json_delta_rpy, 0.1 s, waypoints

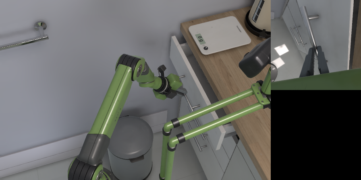R 379 -436 32, 6 -71 -70, 5 -70 71, 12. Camera -441 -62 1289, 57 -12 -81, -23 -97 -2

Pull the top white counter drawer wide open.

{"arm": {"position": {"x": -2.3, "y": 34.6, "z": -1.0}, "rotation": {"roll": 0.6, "pitch": 0.4, "yaw": 0.0}, "grip": 0.00}}
